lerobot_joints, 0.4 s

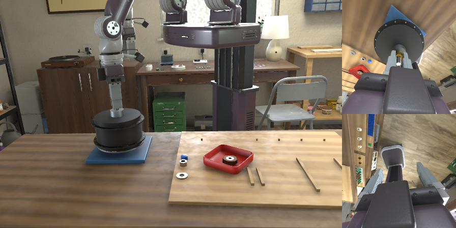R joints -9 10 32 124 0 14 9, 317 -149 247, 0 0 -100, 0 -100 0, 94. L joints 8 40 38 69 0 33 -16, 498 247 162, 0 0 -100, -14 -99 0, 19. Torso joints 870. Base. Camera 726 1093 412, -41 -85 -32, -89 45 -4
{"right_j1.pos": -8.9, "right_j2.pos": 9.7, "right_j3.pos": 32.2, "right_j4.pos": 124.0, "right_j5.pos": 0.0, "right_j6.pos": 14.2, "right_j7.pos": 8.9, "right_grip.pos": 100, "left_j1.pos": 7.6, "left_j2.pos": 40.0, "left_j3.pos": 37.7, "left_j4.pos": 69.5, "left_j5.pos": 0.3, "left_j6.pos": 32.8, "left_j7.pos": -16.2, "left_grip.pos": 21, "t1.pos": 870.5, "forward.pos": 0.0, "left.pos": 0.0, "turn_left.pos": 0.0}

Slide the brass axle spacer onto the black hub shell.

{"right_j1.pos": -8.9, "right_j2.pos": 9.7, "right_j3.pos": 32.2, "right_j4.pos": 124.0, "right_j5.pos": 0.0, "right_j6.pos": 14.2, "right_j7.pos": 8.9, "right_grip.pos": 100, "left_j1.pos": 7.6, "left_j2.pos": 41.0, "left_j3.pos": 37.9, "left_j4.pos": 68.9, "left_j5.pos": 0.4, "left_j6.pos": 32.2, "left_j7.pos": -16.2, "left_grip.pos": 39, "t1.pos": 870.5, "forward.pos": 0.0, "left.pos": 0.0, "turn_left.pos": 0.0}
